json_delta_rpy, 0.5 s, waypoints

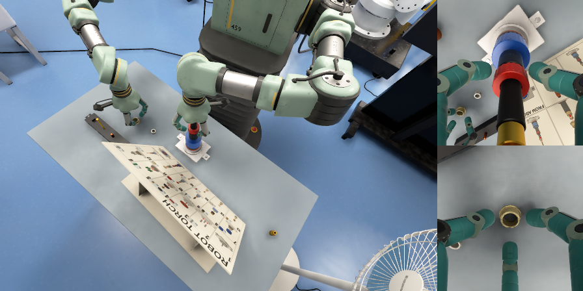R 442 -293 38, 1 0 -100, -91 -41 0, 38, tips 0 -27 146, 23 14 147, -24 14 146. L 443 -38 160, 0 0 -100, 42 91 0, 45, tips 0 30 147, 27 -15 146, -26 -15 146. Base. Camera 746 103 744, -43 -6 -90, -39 91 12

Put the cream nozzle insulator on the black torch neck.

{"right": {"position": {"x": 0.1, "y": 0.0, "z": 0.0}, "rotation": {"roll": -0.1, "pitch": 0.0, "yaw": 0.0}, "thumb": {"thumb_x": 0.0, "thumb_y": -0.3, "thumb_z": 0.0}, "index": {"index_x": 1.2, "index_y": 0.2, "index_z": -0.1}, "middle": {"middle_x": -0.4, "middle_y": -0.1, "middle_z": 0.1}}, "left": {"position": {"x": 0.1, "y": 0.5, "z": -0.3}, "rotation": {"roll": 0.2, "pitch": 0.0, "yaw": 42.5}, "grip": 0.24, "thumb": {"thumb_x": 0.0, "thumb_y": -7.9, "thumb_z": 0.0}, "index": {"index_x": -4.8, "index_y": 2.5, "index_z": 0.0}, "middle": {"middle_x": 5.8, "middle_y": 2.7, "middle_z": 0.0}}, "base": {"forward": 0.0, "left": 0.1, "turn_left": 0.0}}
